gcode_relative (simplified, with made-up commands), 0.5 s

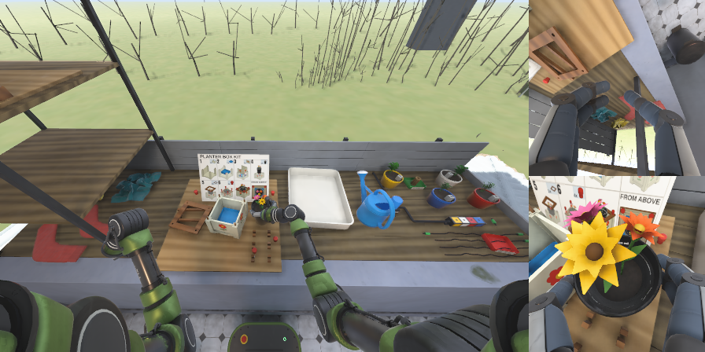R 645 12 141, 71 33 -62, 42 -91 0, 102, tips 0 -60 146, 12 60 147, -12 59 147. L 392 501 254, 31 26 -91, -74 67 -6, 20, tips 0 19 145, 12 -18 147, -12 -18 147. Base. Head 0 46. Camera 115 1 928, 70 0 -72, 0 -100 0

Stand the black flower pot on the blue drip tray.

T1 G91 G1 X-2.9 Y33.9 Z113.6 A-0.1 B-0.1 C5.8 S87.9
T2 G91 G1 X0.0 Y0.0 Z0.0 A0.0 B0.0 C0.0 S20.0
